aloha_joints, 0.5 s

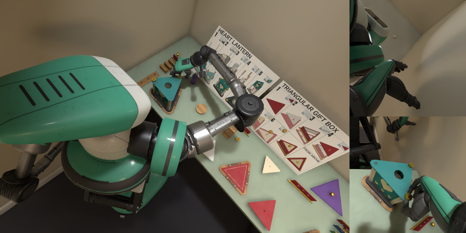R joints 109 55 -109 94 132 -65 -74, 482 -174 130, 0 1 -100, -16 99 1, 9, tips 19 30 107, 18 64 108, 7 44 71, -10 40 65, -21 40 58. L joints -54 14 1 133 20 87 -73, 223 304 240, 53 65 54, 3 62 -78, 96, tips 15 12 123, 21 -106 124, 4 -106 125, -13 -107 122, -28 -104 102. Torso joints 237. Base. Camera -99 -195 945, 40 0 -92, 22 -97 10
[-0.944, 0.241, 0.023, 2.320, 0.350, 1.511, -1.277, 1.00, 0.015, 0.012, 0.123, 0.021, -0.106, 0.124, 0.004, -0.106, 0.125, -0.013, -0.107, 0.122, -0.028, -0.104, 0.102, 1.897, 0.966, -1.906, 1.633, 2.305, -1.133, -1.290, 0.09, 0.019, 0.030, 0.107, 0.018, 0.064, 0.108, 0.007, 0.044, 0.071, -0.010, 0.040, 0.065, -0.021, 0.040, 0.058, 0.237, 0.000, 0.000, 0.000]

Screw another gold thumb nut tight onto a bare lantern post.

[-0.944, 0.241, 0.023, 2.320, 0.350, 1.511, -1.277, 1.00, 0.015, 0.012, 0.123, 0.021, -0.106, 0.124, 0.004, -0.106, 0.125, -0.013, -0.107, 0.122, -0.028, -0.104, 0.102, 1.898, 0.967, -1.907, 1.635, 2.303, -1.131, -1.288, 0.09, 0.004, 0.031, 0.107, 0.031, 0.063, 0.108, 0.007, 0.044, 0.070, -0.010, 0.040, 0.065, -0.021, 0.040, 0.058, 0.237, 0.000, 0.000, 0.000]
